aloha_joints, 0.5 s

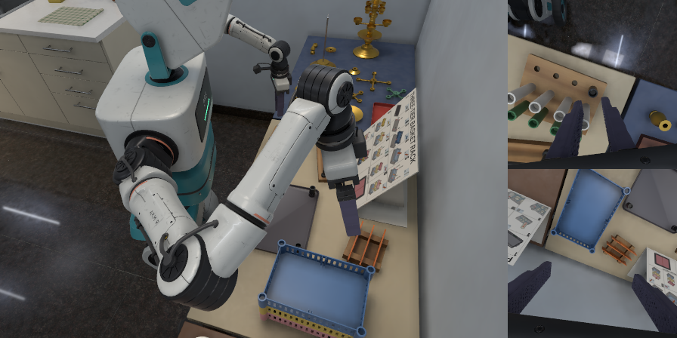R joints 116 57 -80 103 -79 107 -132, 455 -290 452, 26 1 -97, 0 100 1, 128. L joints 93 87 -110 116 82 -74 41, 344 425 125, 0 0 -100, -19 98 0, 29. Torso joints 388. Base. Camera 315 -692 969, -6 68 -73, 100 3 -5
[1.620, 1.522, -1.925, 2.019, 1.438, -1.298, 0.710, 0.23, 2.028, 0.997, -1.394, 1.795, -1.379, 1.869, -2.303, 1.00, 0.388, 0.000, 0.000, 0.000]

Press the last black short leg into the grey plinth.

[1.447, 1.422, -2.005, 1.915, 1.338, -1.056, 0.755, 0.23, 2.028, 0.997, -1.394, 1.795, -1.379, 1.869, -2.303, 1.00, 0.388, 0.000, 0.000, 0.000]
